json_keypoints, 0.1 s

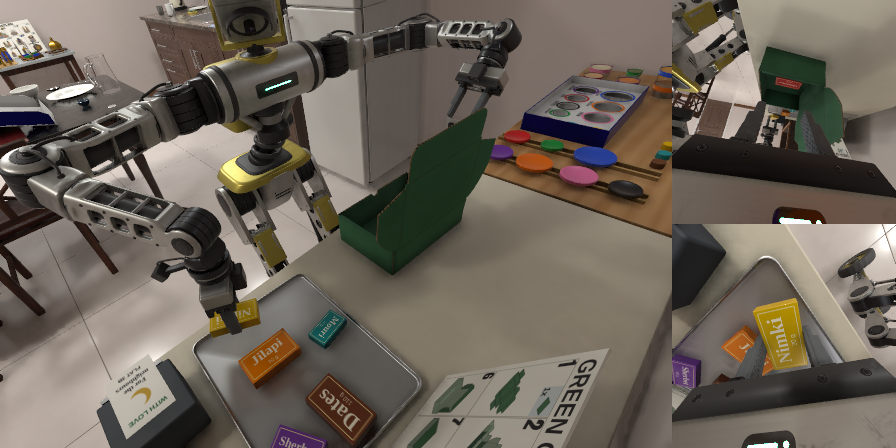R 403 -362 70, 1 0 -100, -90 43 -1, 49. L 403 339 218, 0 -71 -70, 100 -1 0, 50. Base. Camera 864 -435 604, -62 45 -64, 65 75 -10
{"right": {"points": [402.0, -361.3, 189.9, 433.9, -376.3, 70.2, 371.8, -347.1, 69.7]}, "left": {"points": [403.5, 423.8, 302.7, 438.1, 338.4, 218.2, 368.0, 338.8, 218.1]}, "base": [0.0, 0.0, 0.000]}

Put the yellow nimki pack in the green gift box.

{"right": {"points": [403.8, -348.5, 225.3, 435.6, -355.2, 105.3, 371.8, -343.4, 105.3]}, "left": {"points": [403.7, 423.7, 302.6, 438.4, 338.3, 218.1, 368.3, 338.8, 217.9]}, "base": [0.0, -0.1, 0.000]}
